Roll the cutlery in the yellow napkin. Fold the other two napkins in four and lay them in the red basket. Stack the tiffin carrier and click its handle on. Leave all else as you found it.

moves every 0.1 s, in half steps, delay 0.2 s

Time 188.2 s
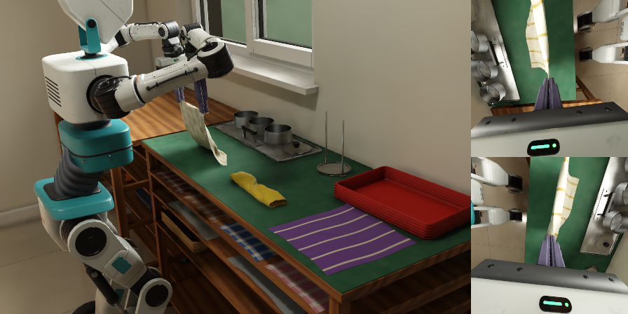C521 R465628694506600504587493548001e482570619 L440631745506600503413507452002e380572792

R478524487 L478522487497500503500
R478526487497500503500 L478522487
R480526487497500503500 L478522487499500504500
R480526487499500504500 L478522487497500503500
R480526487499500504500e501504494 L479522485497500503500e498502502
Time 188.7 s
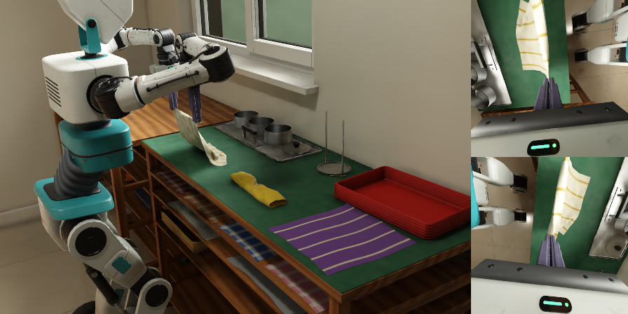C521 R459635690504600502587496548001e482573618 L434637741504600502413505452002e379574793

R480526487497500503500 L478524487499500504500
R480526489497500503500 L480524487499500504500
R482528490499500504500 L480524487497500503500
R482526488 L480524489
R482526488 L482524490
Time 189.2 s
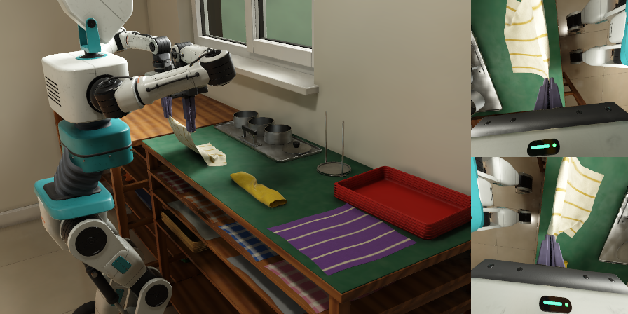C521 R454643687500600501588499548001e483575617 L428644737501600500413501452002e378576794

R484528490 L482524490
R484528490 L482524490
R486524491 L486520491
R487520493 L488516491
R491514496 L491512494
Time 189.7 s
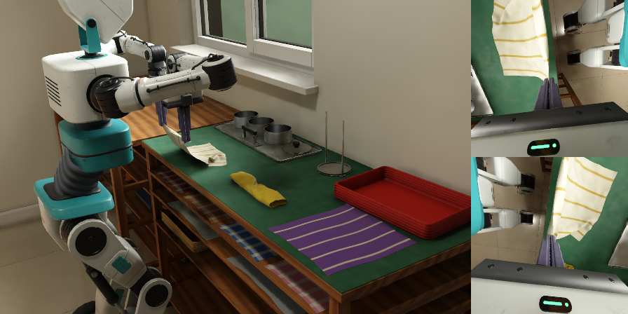C521 R449650684500600501588500548001e484579617 L423651735500600500412500452002e378579795

R495510497 L494508499
L496504499
hold
hold
hold
